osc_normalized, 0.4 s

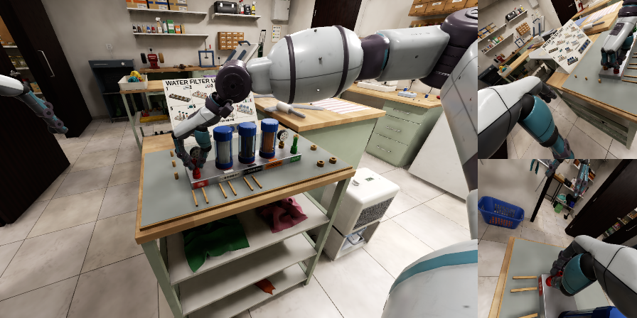R 670 -263 99, 1 -2 -100, 75 66 0, 2, tips 22 47 152, 34 68 154, 9 70 154. L 797 49 225, 0 -1 -100, -65 76 -1, 119, tips 21 13 152, 30 -130 154, 6 -130 154. Camera 246 -59 389, 64 -56 -52, -66 -75 0

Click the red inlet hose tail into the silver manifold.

[0.003, -0.002, -0.056, 0.000, 0.000, 0.000, 1.00, 0.006, 0.019, -0.007, -0.002, -0.016, -0.011, -0.004, -0.012, -0.006, 0.000, 0.000, 0.000, 0.000, 0.000, 0.000, -1.00, 0.000, 0.000, 0.000, 0.000, 0.000, 0.000, 0.000, 0.000, 0.000]
